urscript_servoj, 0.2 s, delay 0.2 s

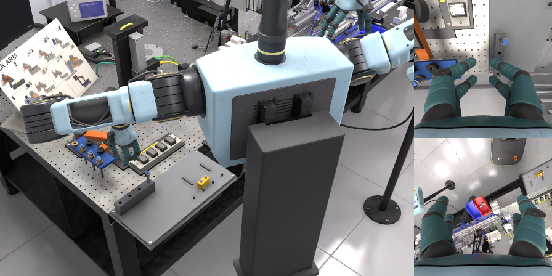R joints 36 120 -10 130 -53 95 120, 290 -347 496, 0 0 -100, 0 100 0, 112, tips 19 -66 131, 19 66 131, -19 66 131, -19 -66 131. L joints 49 81 -83 122 -115 66 -107, 336 326 152, 1 1 -100, -89 -45 -1, 21, tips 18 19 131, 19 -19 131, -19 -19 131, -19 19 131. Torso joints 921. Base. Camera -758 396 1180, 71 -22 -67, -30 -95 0
servoj([0.6264, 2.0918, -0.1798, 2.2722, -0.9241, 1.6565, 2.0869]) # right
rq_move(0) # right
set_thumb([0.019, -0.066, 0.131]) # right
set_index([0.019, 0.066, 0.131]) # right
set_middle([-0.019, 0.066, 0.131]) # right
set_ring([-0.019, -0.066, 0.131]) # right
servoj([0.8575, 1.4145, -1.4453, 2.1329, -2.0096, 1.1498, -1.8617]) # left
rq_move(206) # left
set_thumb([0.018, 0.019, 0.131]) # left
set_index([0.019, -0.019, 0.131]) # left
set_middle([-0.019, -0.019, 0.131]) # left
set_ring([-0.019, 0.019, 0.131]) # left
set_torso([0.921])
set_base([0.000, 0.000, 0.0000])

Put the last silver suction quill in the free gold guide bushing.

servoj([0.6299, 2.0924, -0.1821, 2.2739, -0.9237, 1.6559, 2.0870]) # right
servoj([0.7599, 1.3194, -1.5108, 2.1732, -2.1911, 1.1147, -1.6274]) # left
set_base([0.000, 0.000, 0.0004])
